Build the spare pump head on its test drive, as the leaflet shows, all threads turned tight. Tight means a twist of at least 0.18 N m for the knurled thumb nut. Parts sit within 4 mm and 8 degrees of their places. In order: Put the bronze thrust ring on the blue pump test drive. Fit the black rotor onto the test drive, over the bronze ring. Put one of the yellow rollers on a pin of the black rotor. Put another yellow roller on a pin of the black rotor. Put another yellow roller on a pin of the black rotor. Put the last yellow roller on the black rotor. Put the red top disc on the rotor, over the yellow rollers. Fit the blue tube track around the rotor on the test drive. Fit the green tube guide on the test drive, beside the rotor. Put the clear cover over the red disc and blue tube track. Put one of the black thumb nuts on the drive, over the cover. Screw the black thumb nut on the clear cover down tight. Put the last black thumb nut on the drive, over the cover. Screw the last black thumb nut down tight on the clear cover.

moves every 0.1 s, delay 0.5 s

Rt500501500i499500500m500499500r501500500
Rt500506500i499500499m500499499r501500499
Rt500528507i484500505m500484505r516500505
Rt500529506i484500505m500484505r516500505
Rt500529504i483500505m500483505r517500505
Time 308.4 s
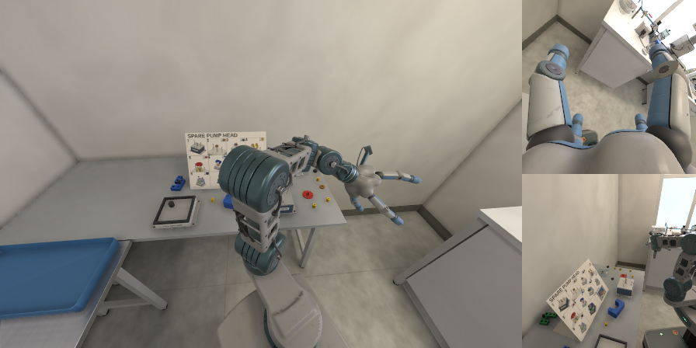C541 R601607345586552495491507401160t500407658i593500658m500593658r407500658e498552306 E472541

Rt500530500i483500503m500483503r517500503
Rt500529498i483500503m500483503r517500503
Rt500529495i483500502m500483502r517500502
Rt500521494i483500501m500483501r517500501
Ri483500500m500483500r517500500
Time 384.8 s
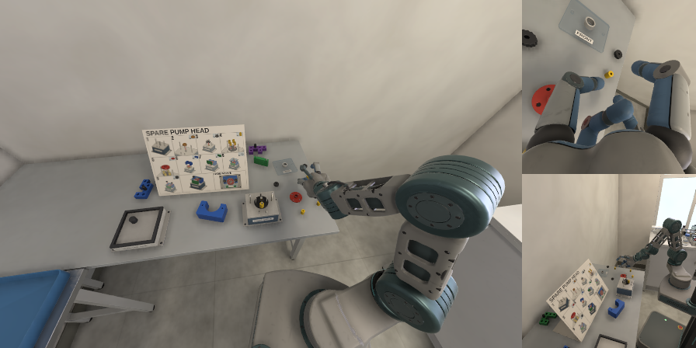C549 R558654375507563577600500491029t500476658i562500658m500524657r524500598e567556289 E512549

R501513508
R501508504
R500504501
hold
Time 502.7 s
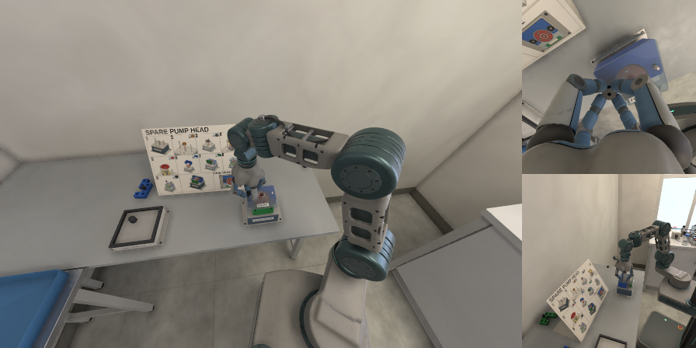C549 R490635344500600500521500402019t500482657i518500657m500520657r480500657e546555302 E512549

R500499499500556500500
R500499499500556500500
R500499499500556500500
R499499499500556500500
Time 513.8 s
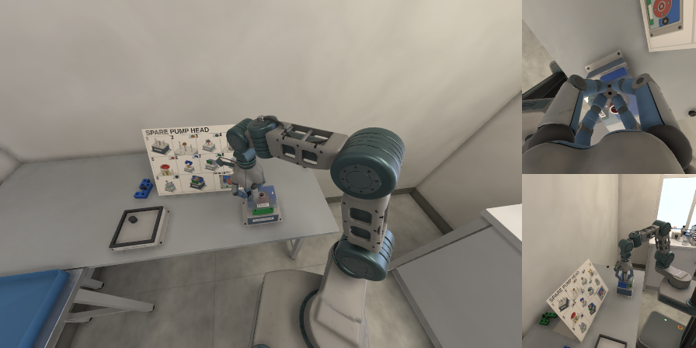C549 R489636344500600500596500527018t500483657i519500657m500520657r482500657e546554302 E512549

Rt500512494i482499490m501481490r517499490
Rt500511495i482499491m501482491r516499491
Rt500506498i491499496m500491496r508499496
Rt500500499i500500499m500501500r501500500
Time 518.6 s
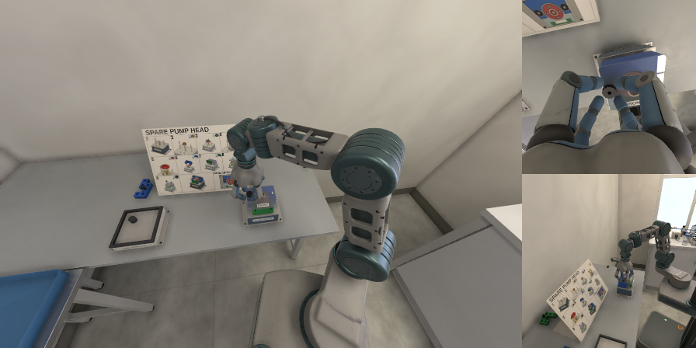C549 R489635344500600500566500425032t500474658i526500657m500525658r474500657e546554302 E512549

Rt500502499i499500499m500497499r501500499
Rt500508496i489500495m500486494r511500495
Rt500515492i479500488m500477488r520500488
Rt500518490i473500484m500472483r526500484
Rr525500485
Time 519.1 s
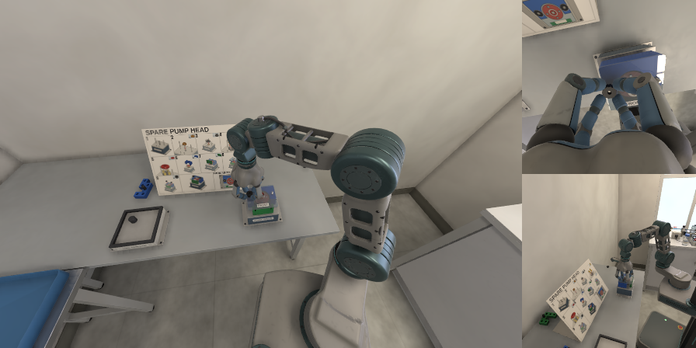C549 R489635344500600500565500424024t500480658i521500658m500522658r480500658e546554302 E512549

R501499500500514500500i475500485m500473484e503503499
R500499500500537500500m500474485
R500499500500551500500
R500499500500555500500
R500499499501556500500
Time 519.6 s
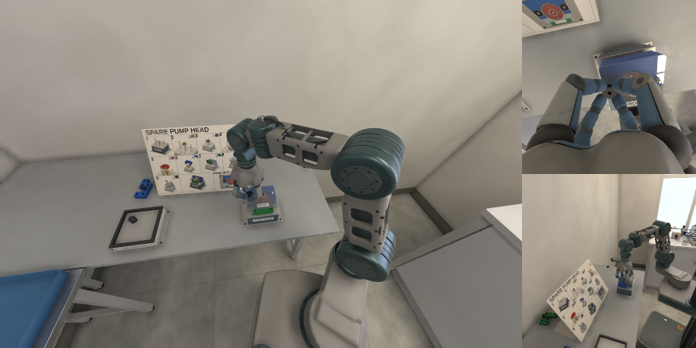C549 R489636344500600500565500424019t500482657i519500657m500520657r481500656e546554302 E512549

R500499499500557500500
R500499499500556500500
R500499500500556500500
R499499500500556500500
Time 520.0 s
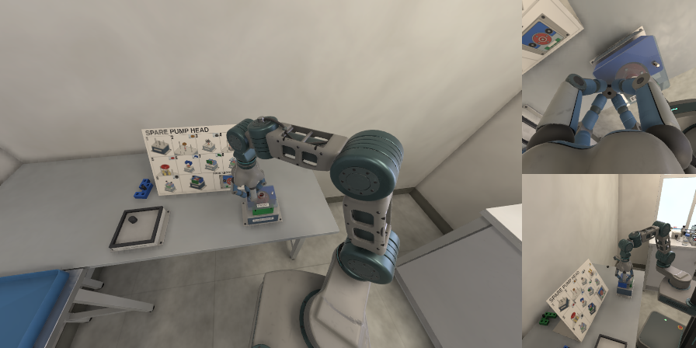C549 R489636344500600500505500400019t500482657i519500657m500520657r481500656e546555302 E512549

R499499500500556500500
R499499500500556500500e501503500
R499499500500556500500
R499499500500556501500
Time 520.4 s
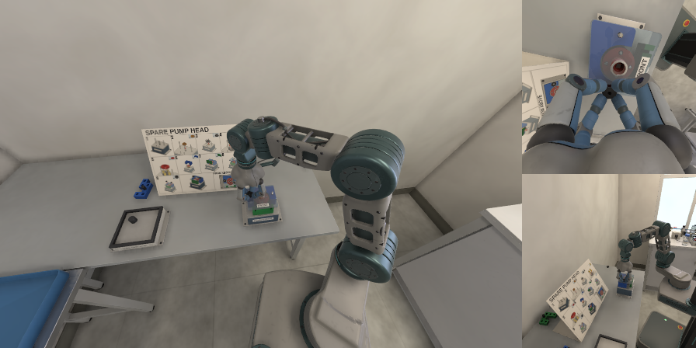C549 R489636344500600500437501422019t500482657i519500657m500520657r481500656e546555302 E512549

R499499500500556501500
R499499500500555500500
R499499500500556500500
R499499501500556500500
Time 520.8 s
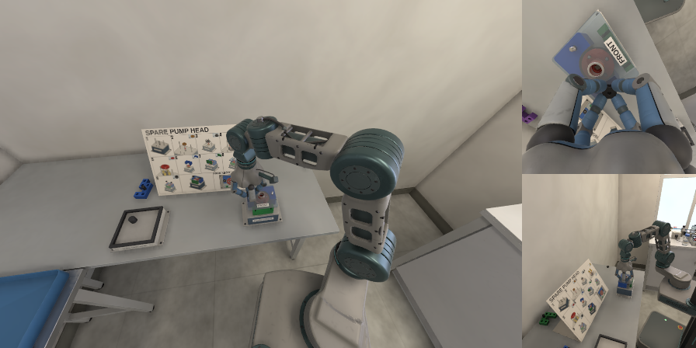C549 R489636344501600500400501495019t500482657i519500657m500520657r481500656e546555302 E512549

R499499501500556501500
R499499501500556501500
R499499501500556500500
R499499501500556500500
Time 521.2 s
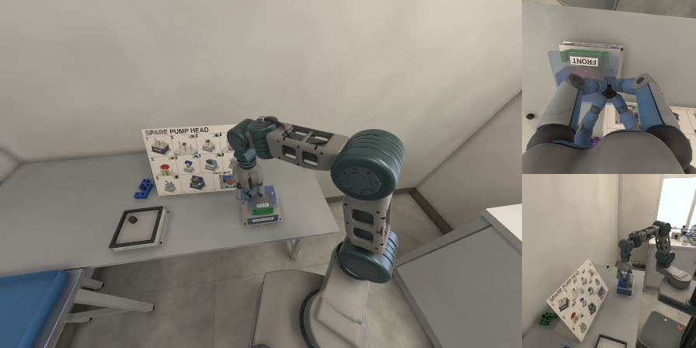C549 R490636344501600500437501577019t500482657i519500657m500519657r481500656e546555302 E512549

R500499501500556500500
R500499501501556501500e502501499
R500499501501556500500
R500499501500556500500
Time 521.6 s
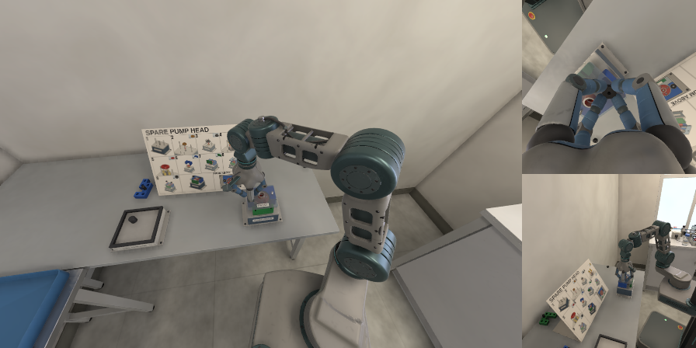C549 R489636344500600500504500600019t500482657i519500657m500519657r481500656e546554302 E512549

R500499501500557500500
R500499500500557501500
R500499500500556501500
R500499500500541500500
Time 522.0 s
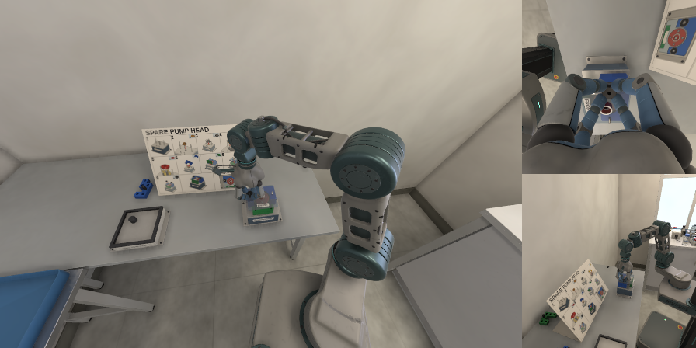C549 R489636344500600500577500564019t500482657i519500656m500520657r481500656e546554302 E512549

R500499500500519500500
hold
hold
hold
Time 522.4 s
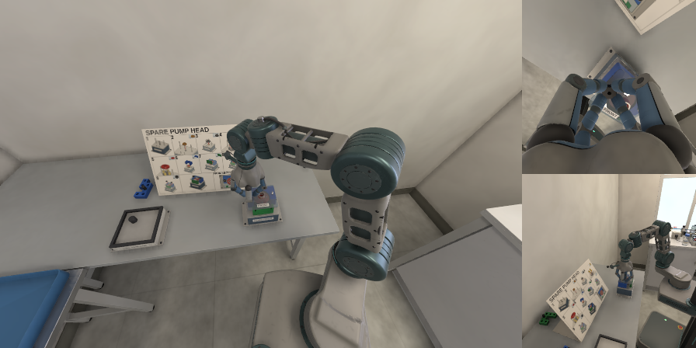C549 R489636344499600500599501485019t500482657i519500656m500520657r481500656e546554302 E512549

hold
hold
R501498500
hold
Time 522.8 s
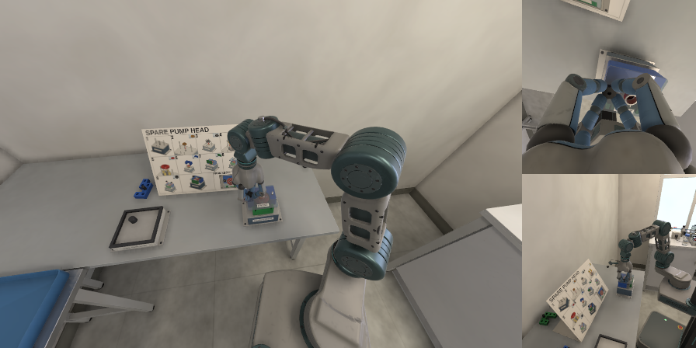C549 R489636344499600500592500460019t500482657i519500656m500520657r481500656e546554302 E512549

hold
Rt500511494i482500490m500481490r518500490
Rt500503499i495500498m500494498r505500498
Rt500499500i501500500m500501500r499500500
Rt500497500i503500500m500503500r497500500
Rt500497499i504500499m500504499r497500499
hold
Ri501500500m500502500
Rt500498500i501500500r499500500
R500500500500495500500t500498501i501500501r498500501
R500499500501475500500t500498501m500501500
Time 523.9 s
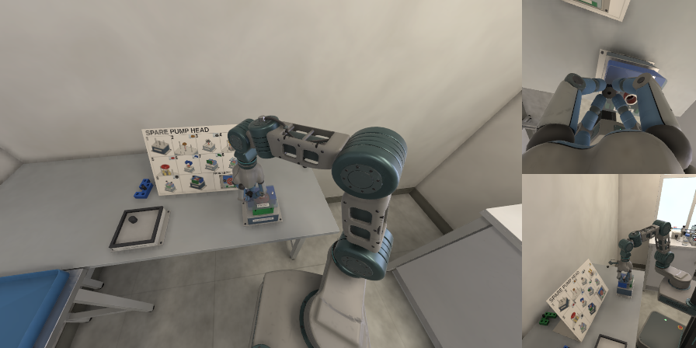C549 R489636344499600500592501460024t500479657i522500657m500522657r478500657e546554302 E512549

R500497500501455500500i501500501r498500501
R500497500500446500500e502502500
R500498500500444500500t500499500
R501499500500444500500
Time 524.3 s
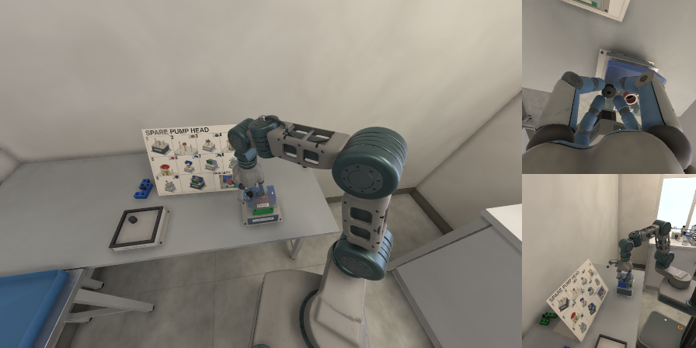C549 R489636344499600500593501462029t500476656i524500656m500524657r477500656e546554302 E512549

R500499500501444500500
R500500500501444500500
R500500499500444500500
R500500500500444500500
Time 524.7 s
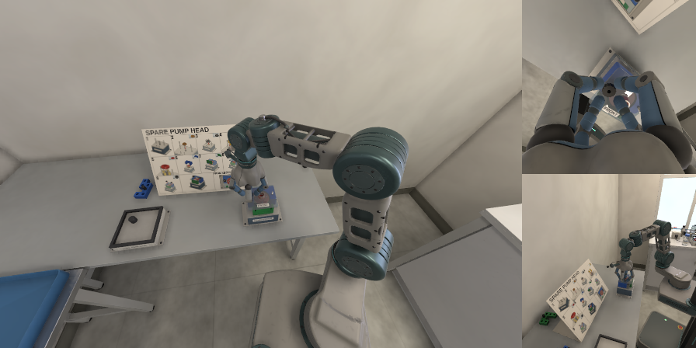C549 R489635344499600500597501524031t500475657i525500657m500525657r475500657e547554302 E512549

R500500500500444500500
R500499500501444500500
R500499500501444500500
R500500500500444499500e499504501
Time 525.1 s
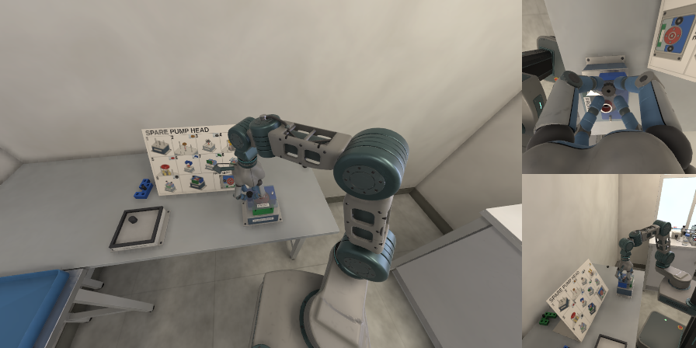C549 R489635344499600500537500593032t500474657i525500657m500525657r475500657e547554302 E512549

R500500500500444499500
R500500500500445500500
R500500500500444500500
R500500500500444500500
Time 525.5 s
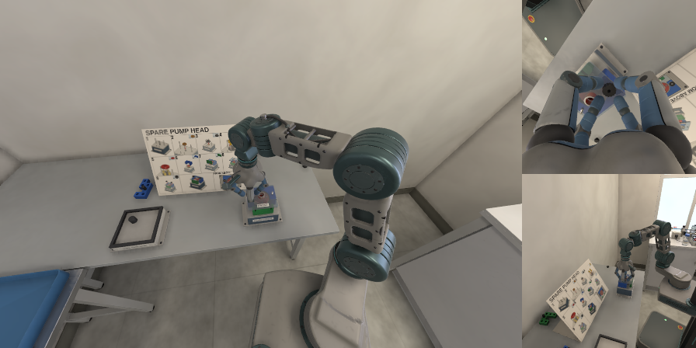C549 R489634344499600500456499590032t500474657i525500657m500525657r475500657e547554302 E512549

R500500500500444500500
R500500500501444500500
R500500500501445500500
R500500500500445500500
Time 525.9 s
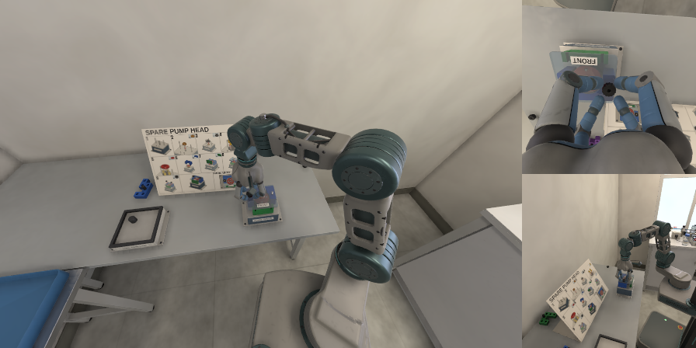C549 R489634344499600499407500538032t500474657i525500657m500525657r475500657e547555302 E512549

R500500500500444500500
R500500500500444500500
R500500500501444500500
R500500500501444500500
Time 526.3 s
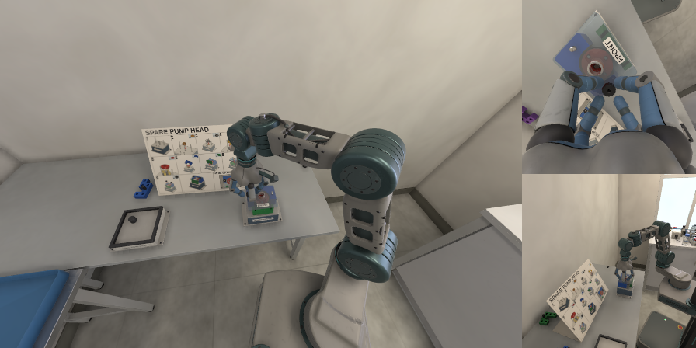C549 R489634344500600499410500456032t500474657i525500657m500525657r475500657e546555302 E512549

R500501499500444500500
R500503500500444500500
R500504500500450500500e500505501
R500502500500470500500
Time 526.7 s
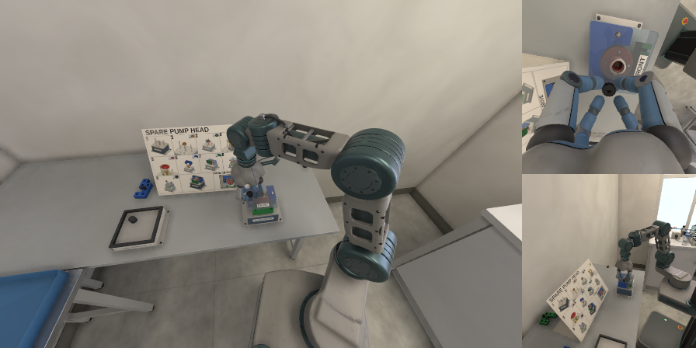C549 R489634344500600499471499404032t500474657i525500657m500525657r475500657e546554302 E512549

R501500500501489500500
R500500500
hold
Rt500504500i495500500m500496500r504500500
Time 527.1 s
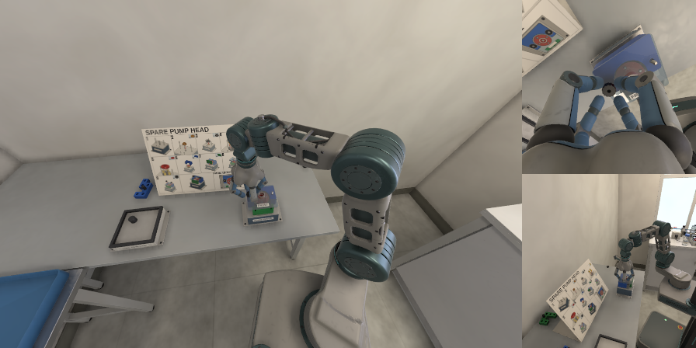C549 R489635344501600500558499419032t500474657i525500657m500525657r475500657e546555302 E512549

hold
Rt500504500i495500500r504500500
Rt500504500i495500500m500496500r504500500
Rt500504500i499500500m500496500r504500500
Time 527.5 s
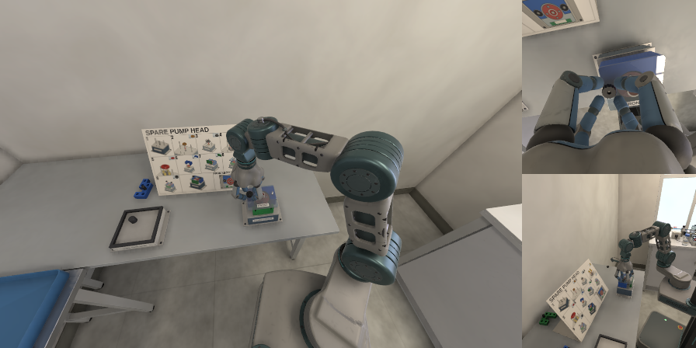C549 R489636344501600501566500425032t500474657i525500657m500525657r475500657e546556302 E512549

Rt500505500r500500501
Rt500503498i492500496m500495497r506500497
Rt500509495i482500491m500485492r516500492
R500500500500505500500t500512493i478500489m500481490r520500489
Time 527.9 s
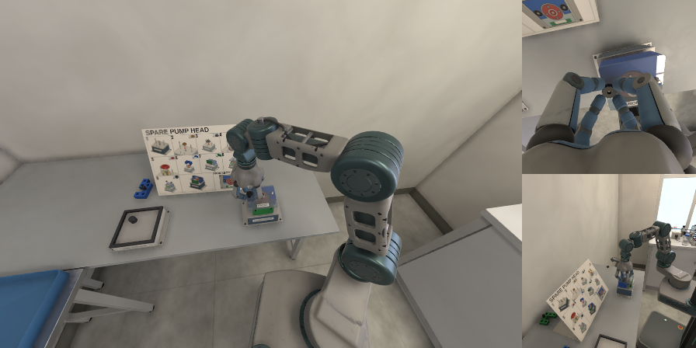C549 R489636344501600501566500425023t500479657i520500658m500521657r479500658e546556302 E512549

R500500500500524500500t500511494i480500490m500482491r518500490
R500499499500543501500m500483491
R500499499500552501500t500511494i480500489m500482490r519500489
R500499499500553501500t500513493i477500487m500480488r521500488
R500499499500553500500t500515492i475500485m500477487r524500486
R500499499499553500500i474500484m500476486r525500485
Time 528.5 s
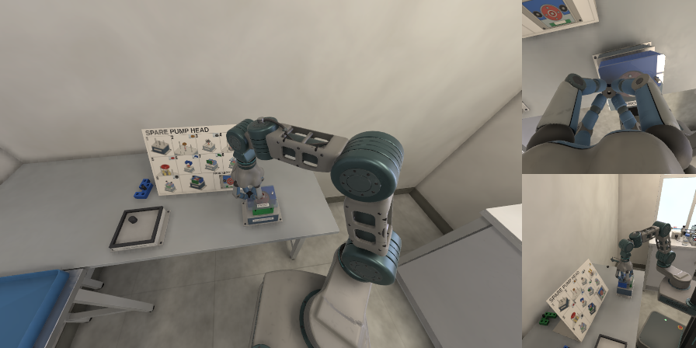C549 R489636344501600501560500420019t500481657i519500657m500519657r481500657e546556302 E512549

R500499499499553500500
R500499499500553500500i474500485
R499499499500553500500
R499499499500553500500
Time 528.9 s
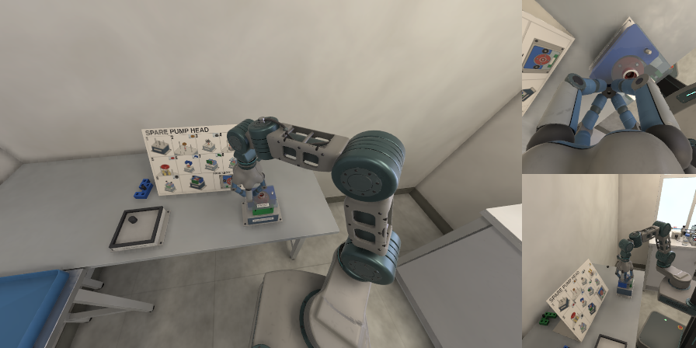C549 R489636344500600501488501401018t500481656i519500657m500519656r481500657e546555302 E512549

R499499499500553500500
R499499499500551500500
R499499499500541500500e501504500
R499499499500531500500
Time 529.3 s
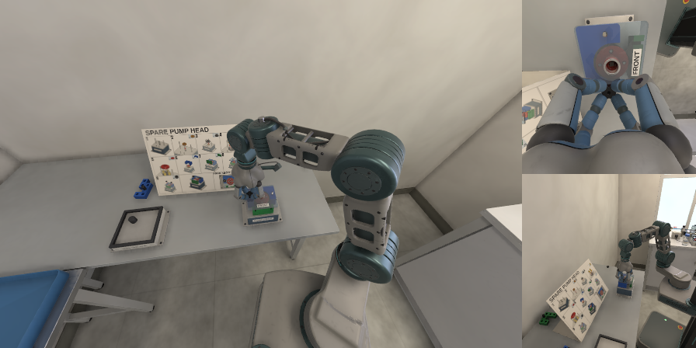C549 R489636344500600500415500447018t500481656i518500657m500518656r481500657e546555302 E512549

R499499499500526501500
R499499500500525500500
R499499499500525500500
R499499499500526500500
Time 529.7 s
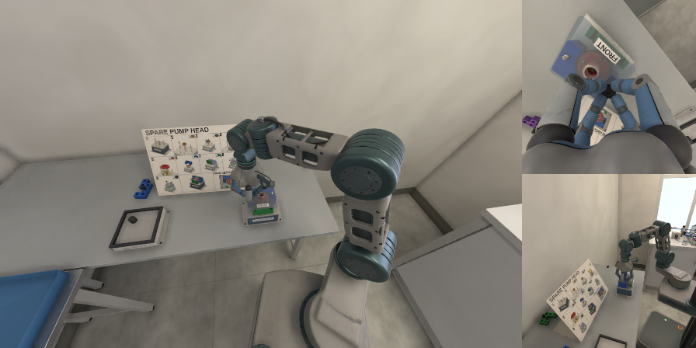C549 R489636344500600500400500510018t500481656i518500657m500518656r481500657e546555302 E512549

R499499500500526501500t500514493i477500487m500479488r523500487
R499499500500526500500t500515492i475500485m500476486r525500485
R499499500500526500500
R499499500500525500500
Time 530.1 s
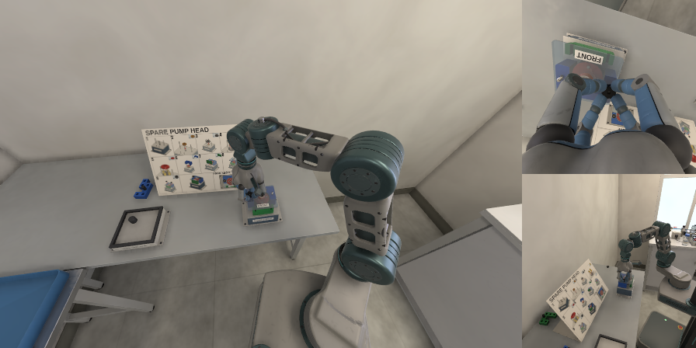C549 R489636344501600500415501552018t500481656i518500657m500519656r481500657e546556302 E512549

R499499499501525500500
R499499500501526500500
R499499500500526501500
R499499500500526501500
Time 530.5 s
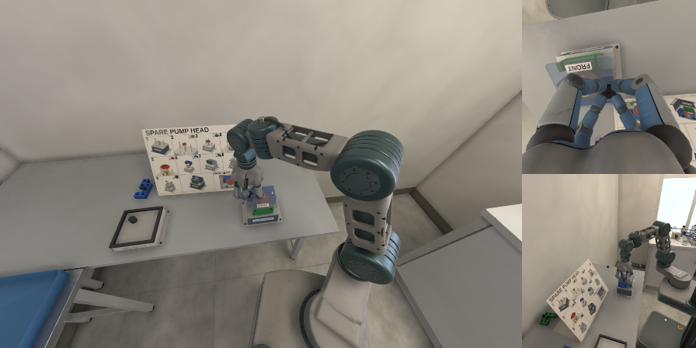C549 R489636344501600500441501581018t500481656i518500657m500519656r481500657e546555302 E512549

R499499500500526500500
R499499500500526500500
R499499500500526500500
R499499500500526500500
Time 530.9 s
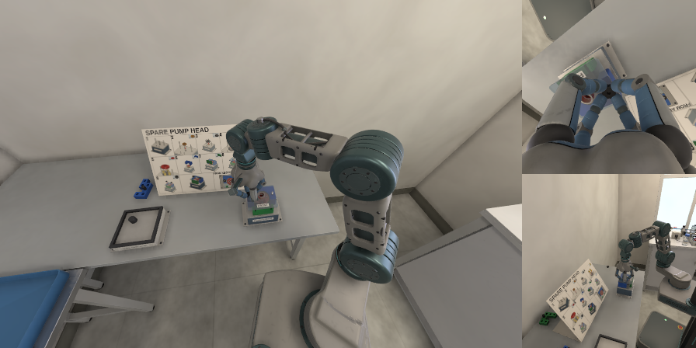C549 R489636344501600500471500596018t500482656i518500657m500519656r481500657e546555302 E512549

R499499500500526500500
R499499500500525500500
R499499500500519501500
R499499500500512501500
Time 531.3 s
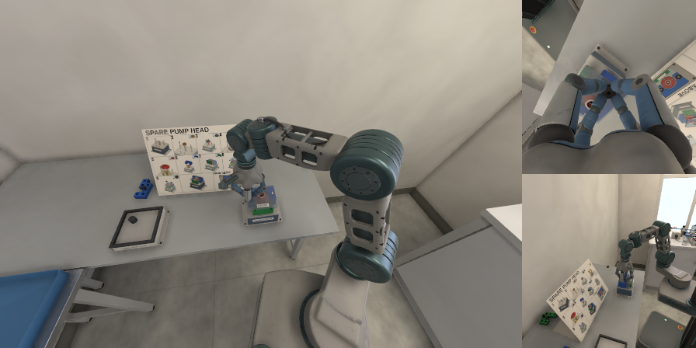C549 R489636344500600500509500600018t500482656i518500657m500519656r481500657e546555302 E512549

R499499500500509500500
R500500500500499500500
hold
hold
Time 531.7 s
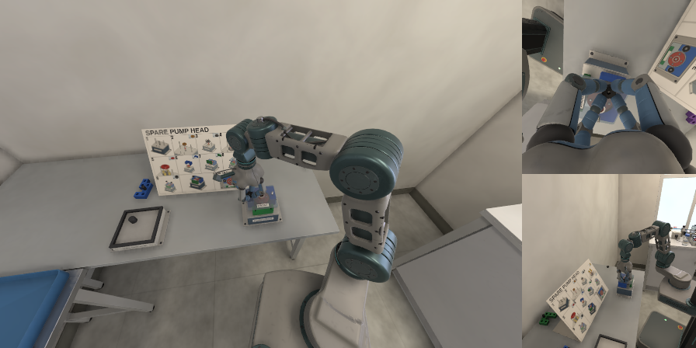C549 R489636344500600500545500589018t500482656i518500657m500519656r481500657e546555302 E512549

hold
Rr526500484
Rt500512494i478500488m500479489r522500487
Rt500505498i491500496m500491496r510500496
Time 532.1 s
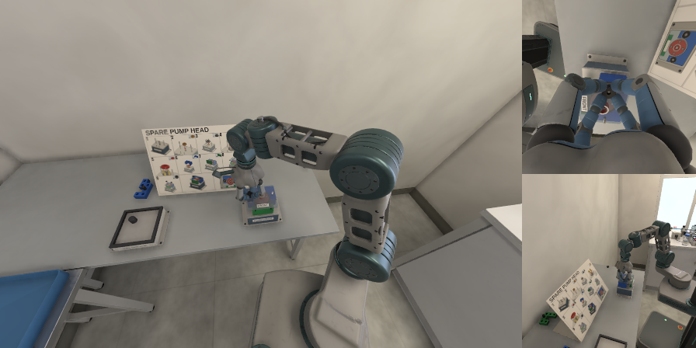C549 R489636344500600500547500588018t500482656i518500657m500519656r481500657e546555302 E512549

Rt500499500i501500500m500501500r499500500
Rt500497500i503500500m500503500r497500500
Rt500496500i504500500m500504500r496500500
hold
Rt500499500
Rt500499500i502500500r498500500
Rt500498500i502500500m500501500
Rt500498501i502500500m500502501
Rr499500500
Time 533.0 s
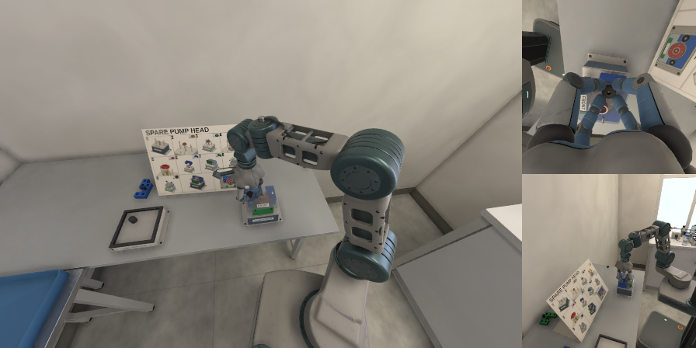C549 R489636344500600500548500588027t500477656i523500657m500523657r477500657e546555302 E512549

Rt500499501i501500500
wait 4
R500501500
hold
hold
hold
R500494500t500497500i503500500m500503500r497500500
R501488500500501500500
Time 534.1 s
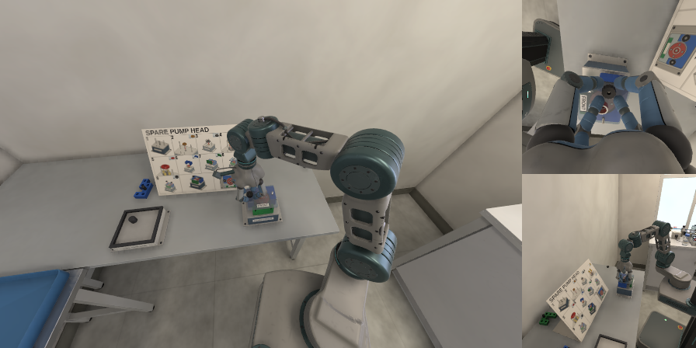C549 R489636344500600500548500588031t500475658i525500657m500525658r475500657e546555302 E512549

R504479502502503500500
R509474505506506501500
R523482513514515504500
R539494521522524507500
R549500526526529511500
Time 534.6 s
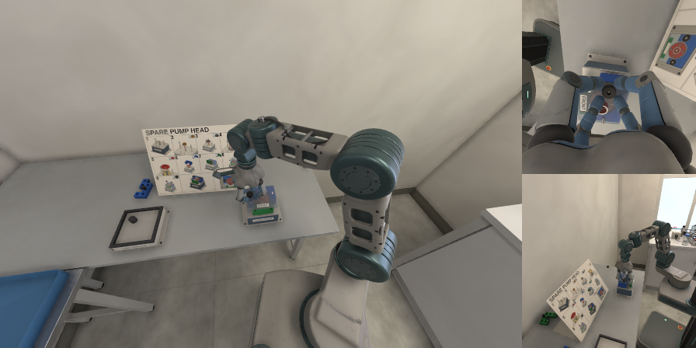C549 R489635344500600500548500588034t500473658i526500657m500526658r474500657e546554302 E512549

R551503528527530514500
R551507529525529517500
R552510530522528521500
R552515530518526523500
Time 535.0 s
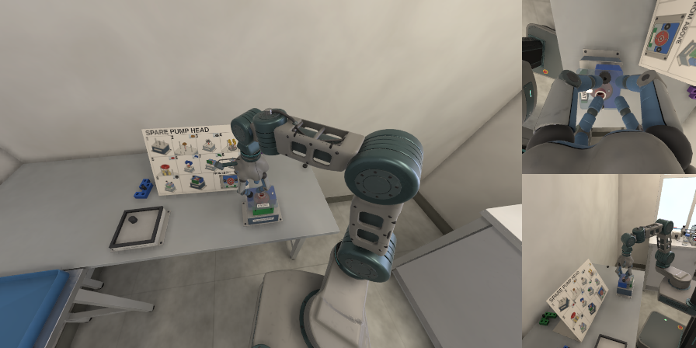C549 R496627348497599514562491578037t500472658i528500657m500528658r472500657e557551294 E512549

R551519529514524525500
R549524529509522526500
R548526528506520527500
R546528528503518526500
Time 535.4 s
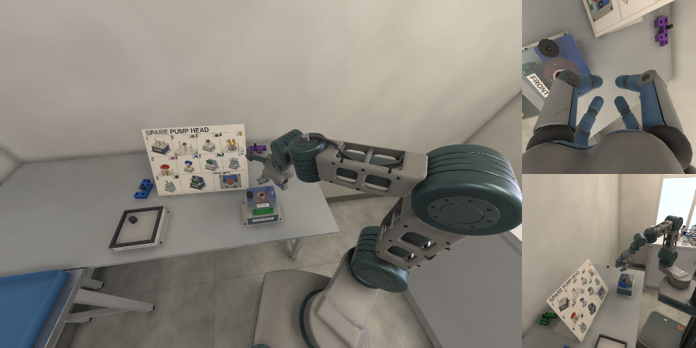C549 R517628362491585552591486539037t500472658i528500657m500528658r472500657e574549281 E512549

R544529526500517526500
R540527524499514524500
R535524520499512520500
R528519516499510516500
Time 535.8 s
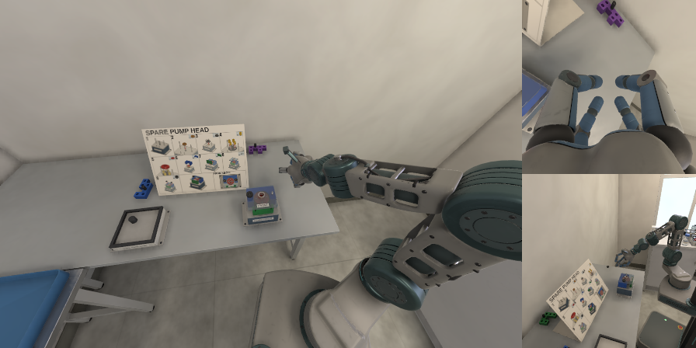C549 R539636375484569570598517505037t500472658i528500657m500528658r472500657e577550279 E512549

R521515513499507513500
R515510509499505509500
R509506505499503506500
Re504504500
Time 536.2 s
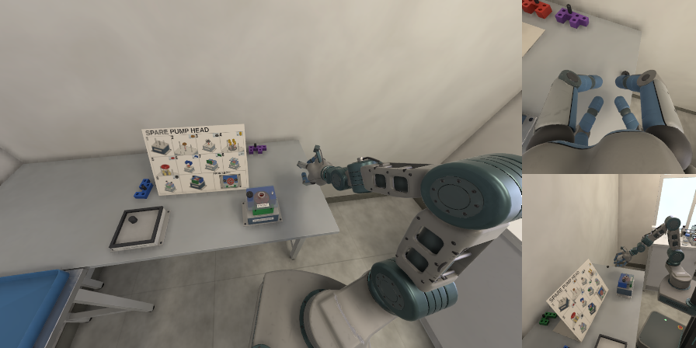C549 R556648386478562575585550483037t500472658i528500657m500528658r472500657e581554291 E512549

R501501500
hold
hold
hold
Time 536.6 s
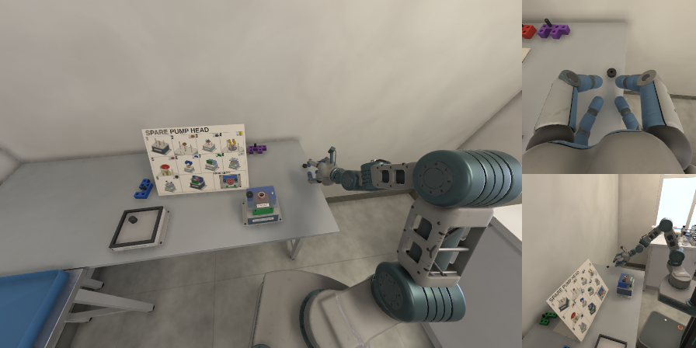C549 R564653391475560576573563474037t500472658i528500657m500528658r472500657e586558297 E512549

hold
hold
R499500503497500499500
R498501506494500498500
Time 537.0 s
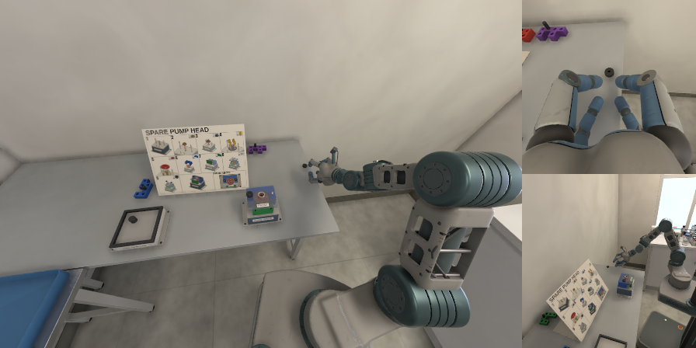C549 R565654391475560576572564474037t500472658i528500657m500528658r472500657e586559297 E512549

R496502511488500496500
R494502516481500493500
R492503522474500491500
R491504526469500489500
R491504527468500489500
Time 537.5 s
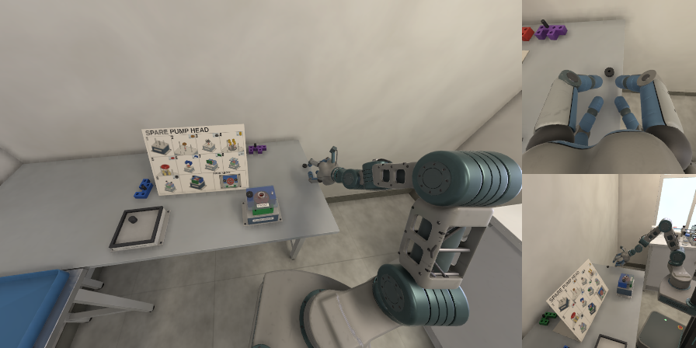C549 R564654392475563574573562471037t500472658i528500657m500528658r472500657e585558298 E512549

R491505526468501489500
R492507523472501490500
R492510520477500492500
R495515511485500494500
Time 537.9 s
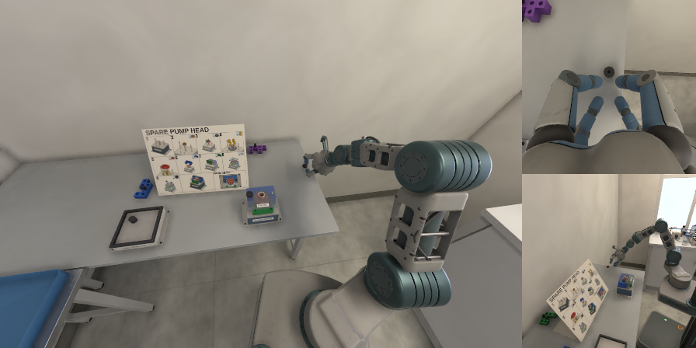C549 R561656402486590541580535451037t500472658i528500657m500528658r472500657e578560310 E512549

R498519504493500497500
R500515501498500499500
R501510501
R500505500
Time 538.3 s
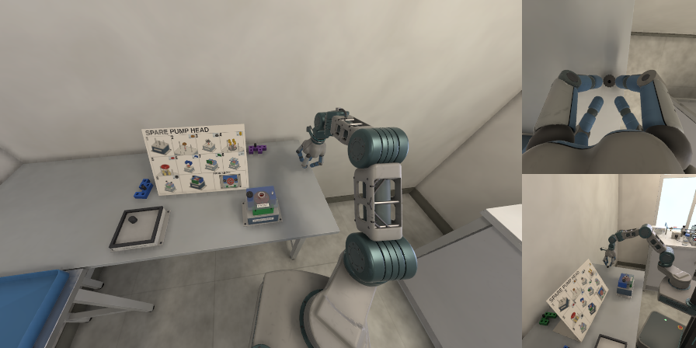C549 R559659409497600507582506444037t500472658i528500657m500528658r472500657e566573336 E512549

R500502499
hold
hold
Rt500505500i495500500m500495500r505500500
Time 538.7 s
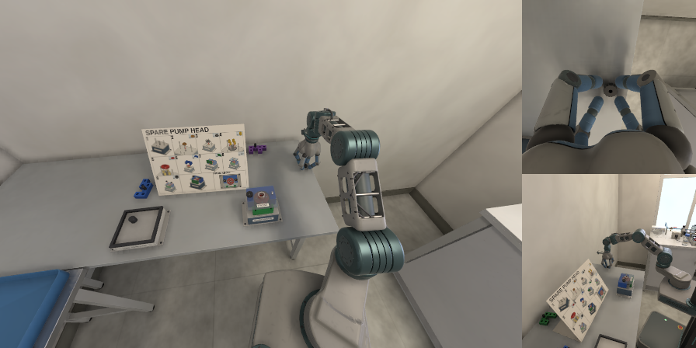C549 R558665410500600500582500443037t500472658i528500657m500528658r472500657e563579342 E512549

hold
Rt500505500m500495500
Rt500505500i495500500m500494500r505500500
Rt500505500i495500500m500495500r505500500
Rt500505500i495500500m500494500r505500500
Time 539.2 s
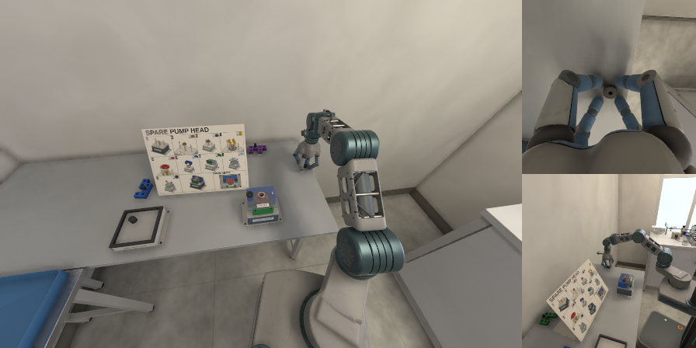C549 R558666410500600500582500443037t500472658i528500657m500528658r472500657e563579341 E512549

Rt500501500i498500500m500499500r505500500
Rt500503498i496500498m500495497r503500498
Rt500507496i490500495m500489494r508500495
Rt500511495i485500493m500484492r514500493
